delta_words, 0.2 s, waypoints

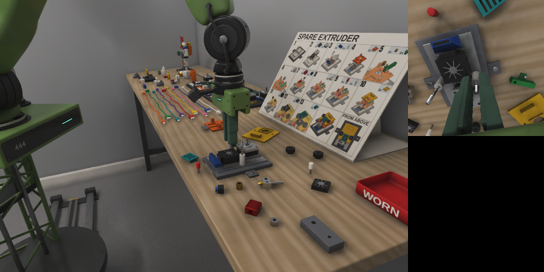R 47 275 606, 0 100 0, -34 0 94, 11. Base. Camera 317, -3 38 92, 100 7 0

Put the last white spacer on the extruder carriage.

R down 6 close 2 B500500500
